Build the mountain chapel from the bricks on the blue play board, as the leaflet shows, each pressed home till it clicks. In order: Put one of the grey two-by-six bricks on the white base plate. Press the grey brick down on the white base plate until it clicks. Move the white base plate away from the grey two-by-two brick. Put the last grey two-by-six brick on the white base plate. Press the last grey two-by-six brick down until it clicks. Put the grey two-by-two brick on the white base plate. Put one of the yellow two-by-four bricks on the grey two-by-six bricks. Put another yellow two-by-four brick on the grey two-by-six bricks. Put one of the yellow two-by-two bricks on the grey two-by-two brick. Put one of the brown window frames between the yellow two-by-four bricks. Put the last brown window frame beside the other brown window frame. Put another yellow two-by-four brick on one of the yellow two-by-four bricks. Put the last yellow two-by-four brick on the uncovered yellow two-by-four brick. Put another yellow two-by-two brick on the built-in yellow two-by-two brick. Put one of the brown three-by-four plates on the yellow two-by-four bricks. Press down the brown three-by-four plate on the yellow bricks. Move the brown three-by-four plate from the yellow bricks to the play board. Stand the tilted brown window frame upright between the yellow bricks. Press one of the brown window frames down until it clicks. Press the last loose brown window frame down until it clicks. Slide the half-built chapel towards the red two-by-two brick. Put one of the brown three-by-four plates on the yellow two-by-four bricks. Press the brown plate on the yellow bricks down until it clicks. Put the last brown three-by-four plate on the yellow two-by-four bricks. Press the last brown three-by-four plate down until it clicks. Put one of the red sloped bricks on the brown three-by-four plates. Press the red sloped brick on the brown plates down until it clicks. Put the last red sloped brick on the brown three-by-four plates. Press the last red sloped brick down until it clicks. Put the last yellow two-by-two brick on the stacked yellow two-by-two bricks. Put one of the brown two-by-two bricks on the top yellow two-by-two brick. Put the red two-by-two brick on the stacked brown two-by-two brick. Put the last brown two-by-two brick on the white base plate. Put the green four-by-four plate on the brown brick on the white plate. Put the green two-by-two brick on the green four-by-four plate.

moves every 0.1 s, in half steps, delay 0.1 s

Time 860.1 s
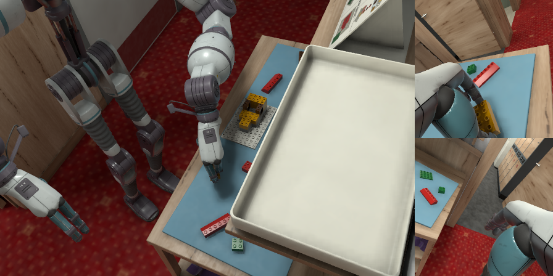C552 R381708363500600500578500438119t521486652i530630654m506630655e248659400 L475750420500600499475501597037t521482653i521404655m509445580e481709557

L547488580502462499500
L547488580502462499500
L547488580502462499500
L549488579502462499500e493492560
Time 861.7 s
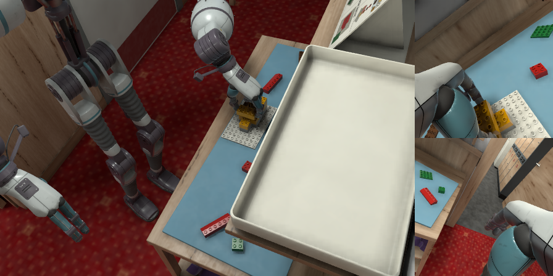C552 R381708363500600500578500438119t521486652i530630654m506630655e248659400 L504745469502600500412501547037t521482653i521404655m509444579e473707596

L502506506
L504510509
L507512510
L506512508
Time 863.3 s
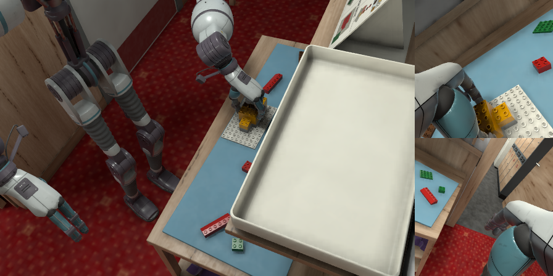C552 R381709363500600500578500438119t521486652i530630654m506630655e248659400 L505750471502600498412503547037t521482653i521405654m509444579e471706600

hold
hold
L500516500
L500508500
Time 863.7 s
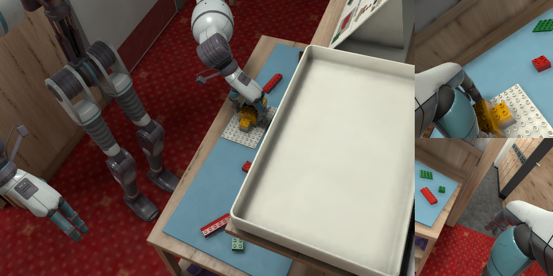C552 R381709363500600500578500438119t521486652i530630654m506630655e248659400 L505752471502600498412503547037t521482653i521404654m509444579e471707600

L500504500
L500502500
hold
L500502500
hold
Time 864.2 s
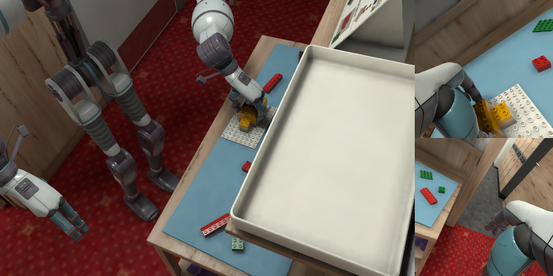C552 R381708363500600500578500438119t521486652i530630654m506630655e248659400 L505751471502600498412503547037t521482653i521405654m509444579e471707600

hold
L500500500t502478497i503521497
Lt501493499i501507499
L500498500t500501500i500499500
L500496500
L500492500
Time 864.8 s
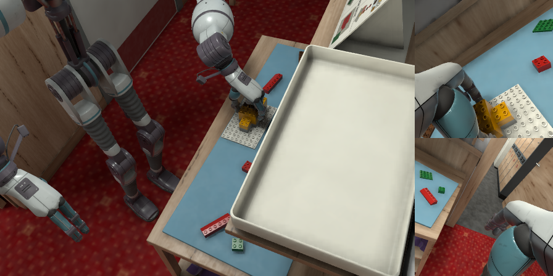C552 R381708363500600500578500438119t521486652i530630654m506630655e248659400 L505751471502600498412503547040t521484653i521403655m509444579e471707600

L500488500t500501500i500499500
L501474502t500502500i500498500
L505458507500502500500t500506500i500493500m500501504
L519444525500506500500t500506500i500492500m500500507
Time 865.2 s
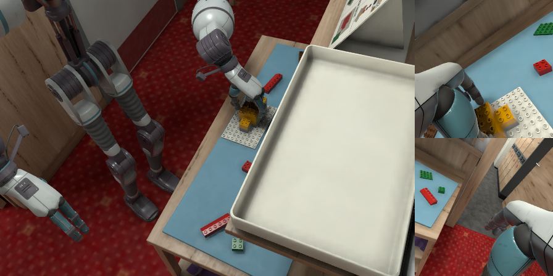C552 R381708363500600500578500438119t521486652i530630654m506630655e248659400 L505746471502600498412503547043t521485653i521401655m509444579e472706600

L537446545501512502500t500504500i500495500m500500507e534438551
L555468564501516502500t500501500m500500507e532418576
L568498578501520502500m500501506
L571518585501522502500m500501505
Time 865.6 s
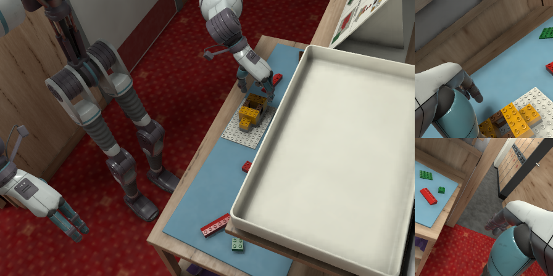C552 R381708363500600500578500438119t521486652i530630654m506630655e248659400 L514737481502600498417503555050t521490653i521395655m509445588e478694610

L570528583500520500500m500501503
L572528583498520501500m500500502
L574528582498520501500
L574526582498520501500
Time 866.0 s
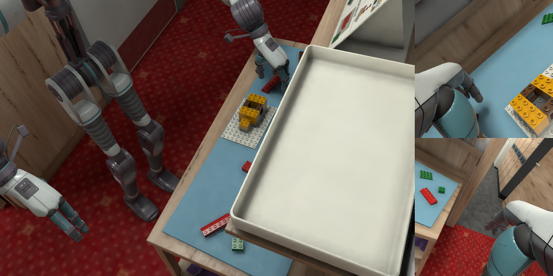C552 R381708363500600500578500438119t521486652i530630654m506630655e248659400 L531743501502600499428502569050t521490653i521395655m509446593e480671630

L574526582501520502500
L576522581500520500500
L575522579498520501500
L572520578498518501500
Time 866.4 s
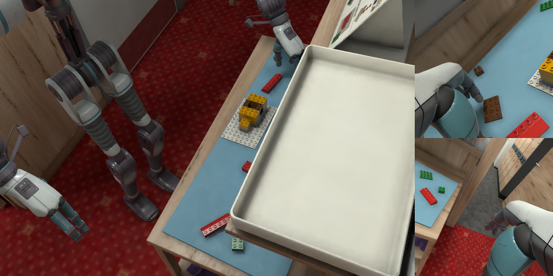C552 R381708363500600500578500438119t521486652i530630654m506630655e248659400 L547748519501600499440502580050t521490653i521395655m509445593e482656636

L570518573500518500500
L557518558500514500500
L539516542500510500500
L520510522500506500500
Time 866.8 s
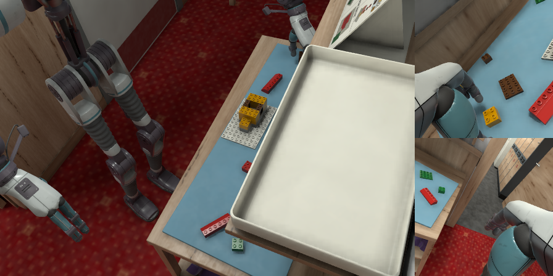C552 R381708363500600500578500438119t521486652i530630654m506630655e248659400 L559751531500600498448502585050t521490653i521395655m509445593e484651637

L507502506
L500500500
hold
L499502498t501498500i500502500
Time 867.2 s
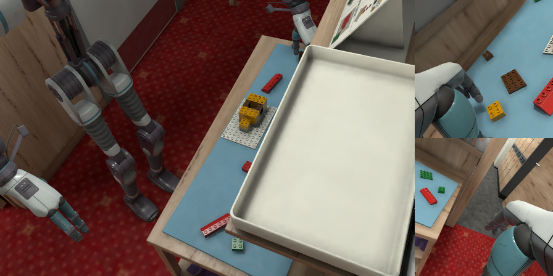C552 R381708363500600500578500438119t521486652i530630654m506630655e248659400 L560752532501600498449502586050t521490653i521395655m509445593e484651637

L499506487t501494500i500505500
L499510477t500491500i500508500
L496512471499500498500t500489500i500510500
L495514474t500501500i500501500
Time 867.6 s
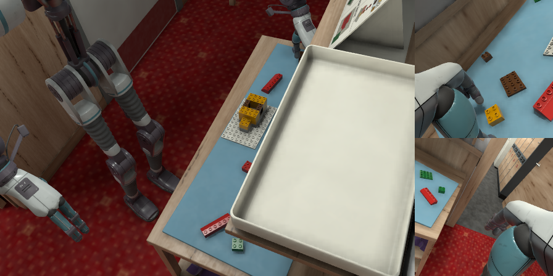C552 R381708363500600500578500438119t521486652i530630654m506630655e248659400 L560754528501600498449502586037t521482653i521403655m509445593e484655635

L496520480t501494499i501507499m500500499
L497526488502500499500t500501500i500502500m500500501
L500526496t500496500i500505500m500500501
L500524500t500496500
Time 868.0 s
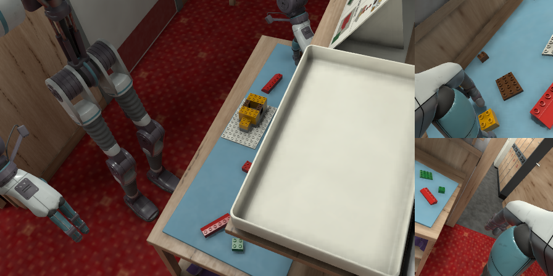C552 R381708363500600500578500438119t521486652i530630654m506630655e248659400 L559758525501600499449502586033t521480653i522407654m509446593e484659633

L500514500t500496500
Li500504500m500500499
Lt501488499i502514498m500500496
Lt500499500i500501500m500500499
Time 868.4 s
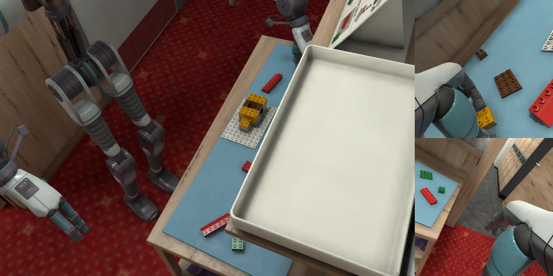C552 R381708363500600500578500438119t521486652i530630654m506630655e248659400 L560760525501600499449502586028t521476653i522410655m509446593e484662632

Li500499500m500500501
Lt499502501i499498501
Lt500497501i500503501
Lt500495500
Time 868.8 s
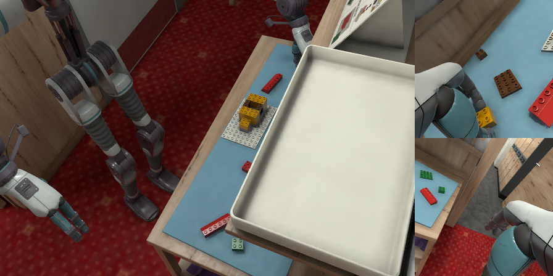C552 R381708363500600500578500438119t521486652i530630654m506630655e248659400 L560760525502600499449502586024t521473653i522413655m509446593e484662632

Lt500494500i501505500
Lt500494500i501507500
Li501507500
Lt500499499i500502499
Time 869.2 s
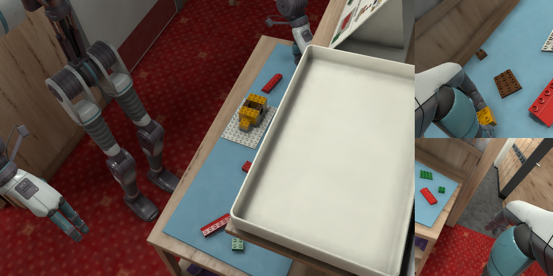C552 R381708363500600500578500438119t521486652i530630654m506630655e248659400 L560760525502600499449502586015t522467654i523418655m509446593e484661632

Lt500492498i501508497m500500498
Lt501484496i502515495m500501496
L499498498t502479494i503519494
L492484492500496500500m500500496
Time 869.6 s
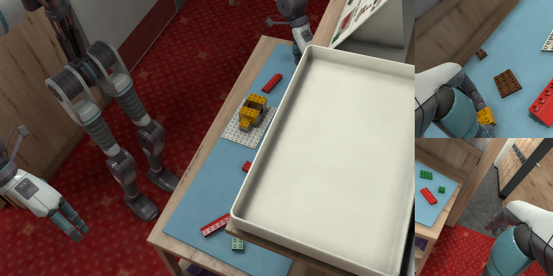C552 R381708363500600500578500438119t521486652i530630654m506630655e248659400 L560760525502600499449502586013t521467653i523420654m509446590e484661632

L484468483500492500500i503519495m500500496
L465460463500488500500t502481495m500500496
L448462444500484500500i503520494m500500496
L436464431500482500500
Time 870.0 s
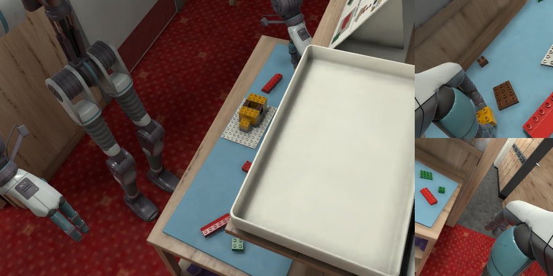C552 R381708363500600500578500438119t521486652i530630654m506630655e248659400 L554754520502600499443502582012t521466653i523420655m509446585e484660633

L432466427500484500500m500500496
L431466425500484500500e498542479
L429468424500484500500m500499497
L429468424500484500500
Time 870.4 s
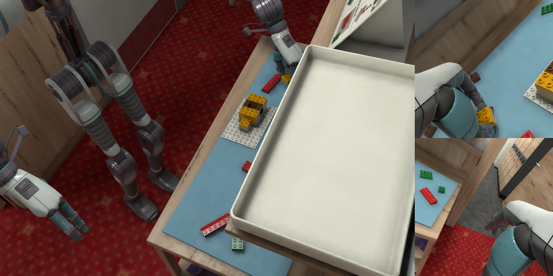C552 R381709363500600500578500438119t521486652i530630654m506630655e248659400 L539747504502600499433502574012t521466653i523420655m509446581e482667630

L431466423500484500500
L429470424503484501500m500499499
L426472423503484501500
L426472423500486500500
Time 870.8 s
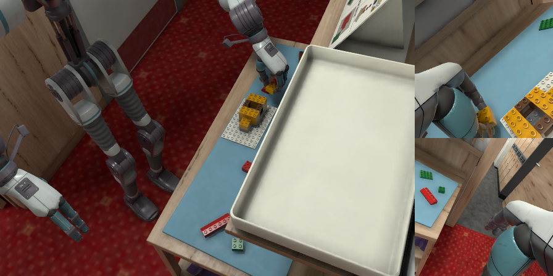C552 R381708363500600500578500438119t521486652i530630654m506630655e248659400 L524740487502600499424502565013t521466653i523420655m509444579e481681621

L426476423500486500500
L426484423502484499500e493572407
L427498425502484499500e487570401
L440520434502484499500e478564416
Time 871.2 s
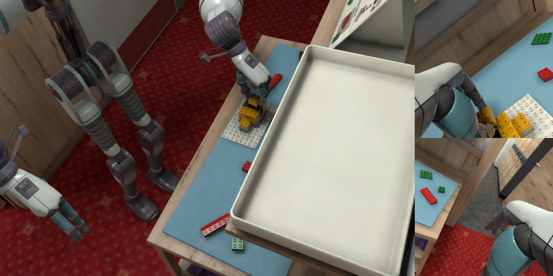C552 R381708363500600500578500438119t521486652i530630654m506630655e248659400 L508735471502600498417502556013t521466653i523420655m509444579e479697604

L454544452503486501500
L474548474502490499500
L489540489500494500500
L497522499
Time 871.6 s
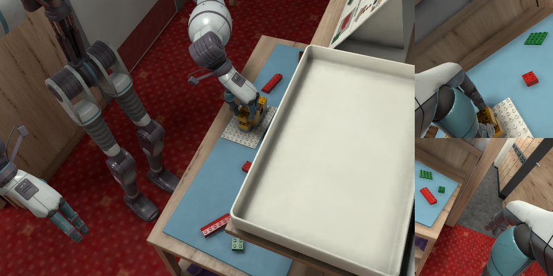C552 R381708363500600500578500438119t521486652i530630654m506630655e248659400 L500744462502600500412502547013t521466653i523420655m509444579e473710589

hold
hold
hold
L502506504499500498500
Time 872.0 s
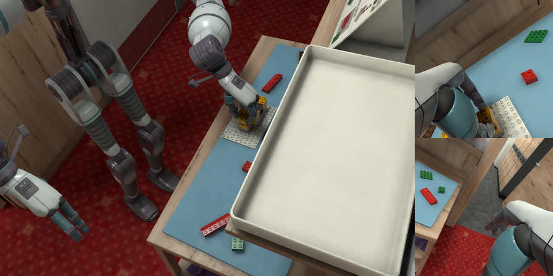C552 R381708363500600500578500438119t521486652i530630654m506630655e248659400 L500745462502600499412502547013t521466653i523420655m509444579e473710590

L505510507499498498500
L505514507499496498500
L504512505499496498500
L502510506
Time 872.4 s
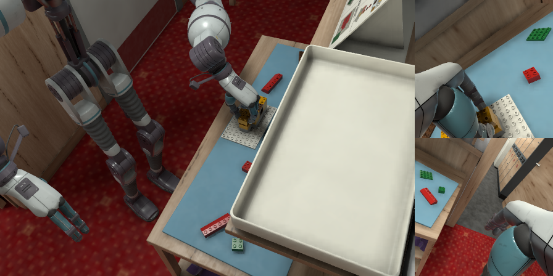C552 R381708363500600500578500438119t521486652i530630654m506630655e248659400 L501748463503600499411503545013t521466653i523420655m509444579e471710591

L502506504
L501508502
L500508500
hold
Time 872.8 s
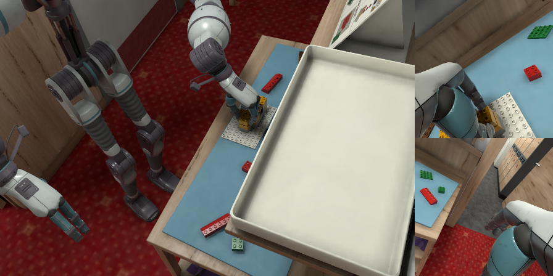C552 R381708363500600500578500438119t521486652i530630654m506630655e248659400 L501749464503600499411503545013t521466653i523420655m509444579e471710592

L500504500
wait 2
L500510500
L500516500
L500520500
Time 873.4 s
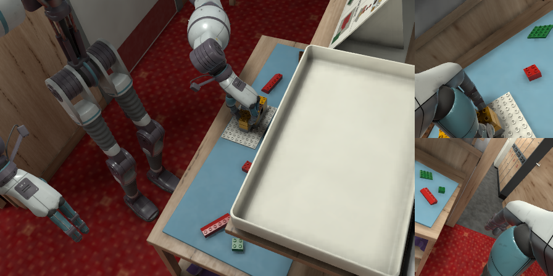C552 R381708363500600500578500438119t521486652i530630654m506630655e248659400 L501749464503600499411504545013t521466653i523420655m509444579e471711592

L500522500
hold
hold
L500516500
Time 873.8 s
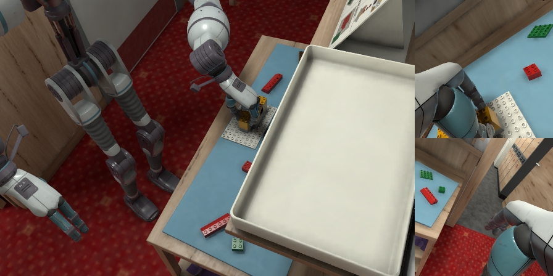C552 R381708363500600500578500438119t521486652i530630654m506630655e248659400 L501750464504600499411504545013t521466653i523420654m509444579e470711592

L500510500
L500506500
L500504500
hold
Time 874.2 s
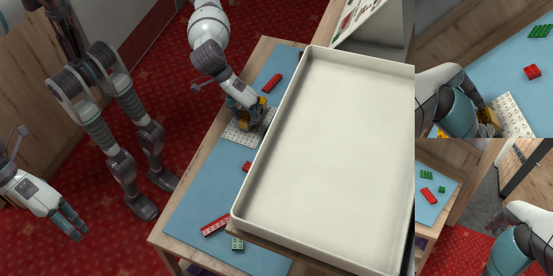C552 R381709363500600500578500438119t521486652i530630654m506630655e248659400 L501750464503600499411504545013t521466653i523420654m509444579e470711592

hold
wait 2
L500500500t501490498i502510498
L500498500t500499500i500501500
L500496500t500501500i500499500
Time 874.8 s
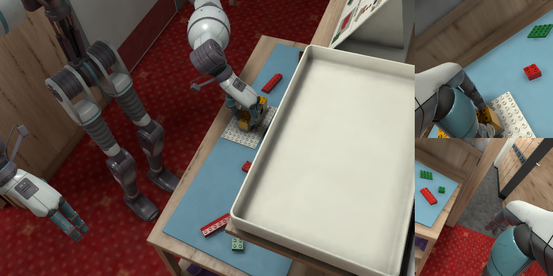C552 R381708363500600500578500438119t521486652i530630654m506630655e248659400 L501750464503600499411503545014t521467653i523420655m509444579e470711592

L498494501
L498492501t500500499
L500490500t500501500i500499500e509492501
L501480502t500505500i499495500m500500501
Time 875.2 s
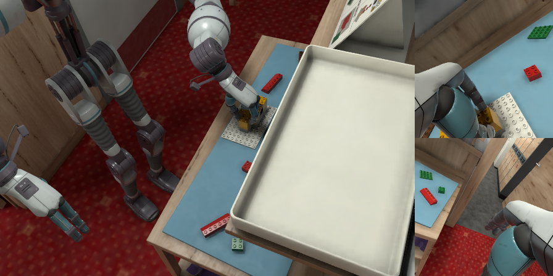C552 R381708363500600500578500438119t521486652i530630654m506630655e248659400 L501748464503600499411504545017t521468653i523418655m509444579e471710592

L503470503t500506500i499492499m500501506
L507468506t500504500i499494500m500502509
L510468509m500502509
L508480508m500500507
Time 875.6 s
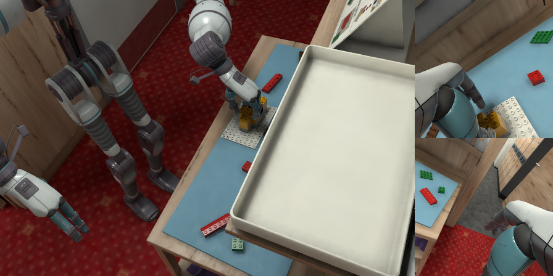C552 R381708363500600500578500438119t521486652i530630654m506630655e248659400 L502741465503600499411504545025t521474653i522410655m509446588e473708592

Lm500500503
L500502500m500500503
Lm500500502
hold
Lt500504501i499494501
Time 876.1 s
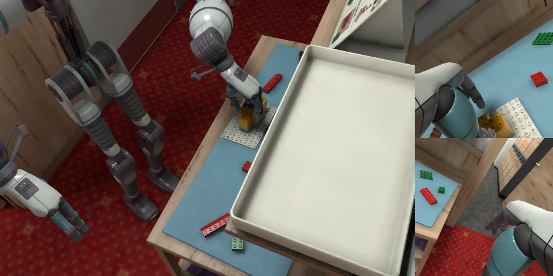C552 R381708363500600500578500438119t521486652i530630654m506630655e248659400 L503740465503600499411503545025t521474653i522410655m509446592e474708592

Lt500516503i499482502
Lt500528501i499471500
Lt501530499i501472498
Lt501525496i501478496
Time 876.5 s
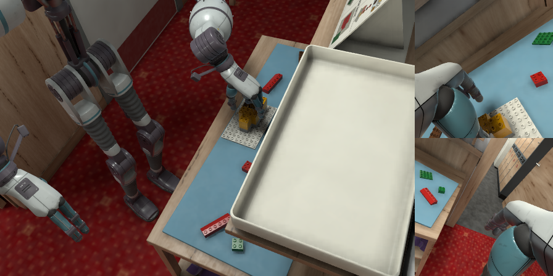C552 R381708363500600500578500438119t521486652i530630654m506630655e248659400 L503740465503600499411503545066t521500655i521382656m509446593e474708592

hold
hold
hold
hold
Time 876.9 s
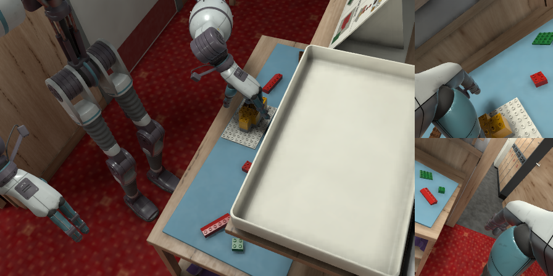C552 R381708363500600500578500438119t521486652i530630654m506630655e248659400 L503740465503600499411503545085t522514652i522371653m509446593e474708592

L508502518499502503500t500492502i500503501
L516506537500502504500t500489502i500506502
L518508549502502504500t500486501i500509501
L518510547502502504500t500488500i500510501
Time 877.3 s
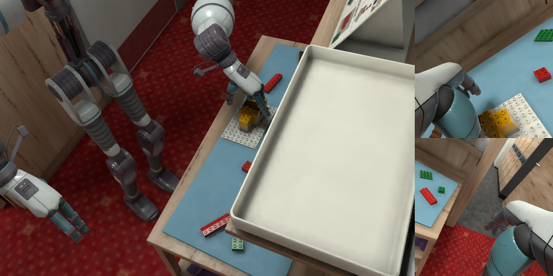C552 R381708363500600500578500438119t521486652i530630654m506630655e248659400 L505741470501600499411502546074t522505654i522376654m509446593e474706597

L511508530t500490500i500510500
Lt500495500i500509500
Lt500495500i500509500
Lt500496500i500501500
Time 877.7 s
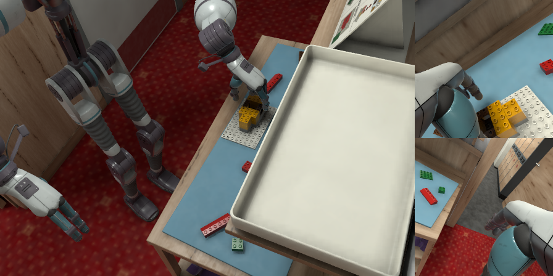C552 R381708363500600500578500438119t521486652i530630654m506630655e248659400 L507742476500600499412500547055t522494653i522390655m509446593e474702603

Lt500488500i500506501m500500497
L501502502t500499500i500501500m499500500
L501512502t500498500i500503500e503496501
L500522500t500492499i500510499m500500498
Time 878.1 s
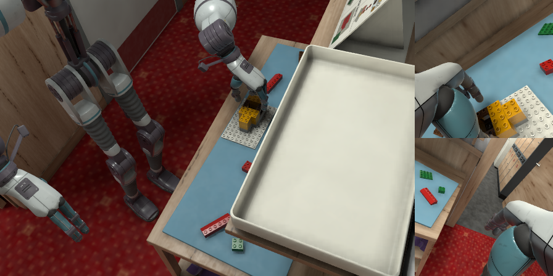C552 R381708363500600500578500438119t521486652i530630654m506630655e248659400 L507743476500600500412500547048t522488653i522394655m508446592e474702604

L501528497t500502500i500499500m500499501
L499528498501500502500i500498500
L500524500m500500502
L500518500
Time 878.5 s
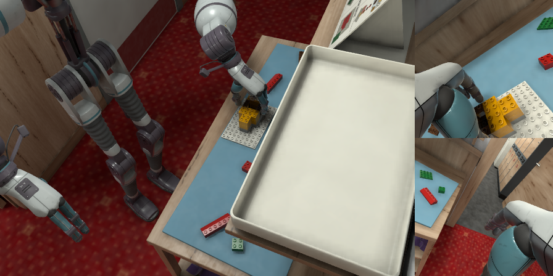C552 R381708363500600500578500438119t521486652i530630654m506630655e248659400 L507748475499600500412499547048t522489653i522395655m508445593e473703603

L500510500
L500504500
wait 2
Lt500499499i500499499
Lt500494494i500503498
Lt501490486i500506493
